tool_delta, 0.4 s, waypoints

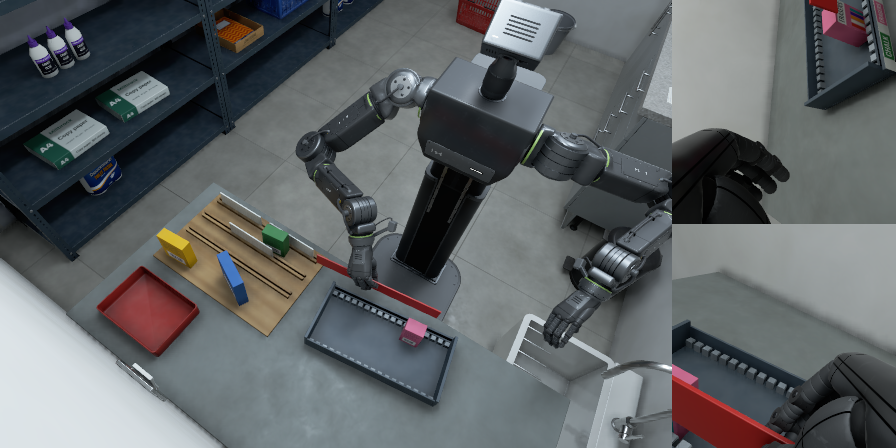R 160 969 472, 42 89 -16, -35 0 -94, 0, tips 13 31 104, 18 44 105, 3 43 105, -11 42 103, -23 40 92. L 587 905 325, 15 86 -48, 95 2 32, 65, tips 12 0 105, 18 -78 105, 3 -78 106, -10 -78 102, -23 -79 90. Base. Camera 1121, 5 83 56, 100 -6 0

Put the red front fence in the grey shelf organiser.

R542496563501501497501t499512495i499492496m500499500r501498499l500499500 L500500500500500500501t500501500i500500500m500500500r500500500l500500500
